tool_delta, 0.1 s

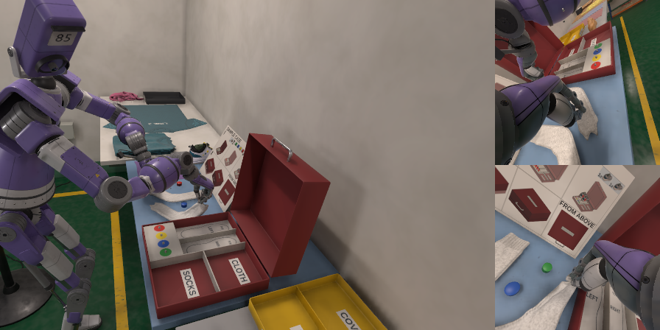R -121 718 1097, -7 100 -2, 93 7 36, 0, tips 15 41 124, 24 50 126, 5 44 123, -10 43 56. L -338 717 1132, 2 100 -2, -82 3 57, 0, tips 15 -47 121, 25 -52 126, 4 -50 125, -10 -41 59. Base. Camera 806, 4 44 90, 99 -10 0

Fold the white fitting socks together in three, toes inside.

R500500500t503521491i496488495m500493496r500500500 L500500500t499503501i500501499m500499500r500500500 B500500500
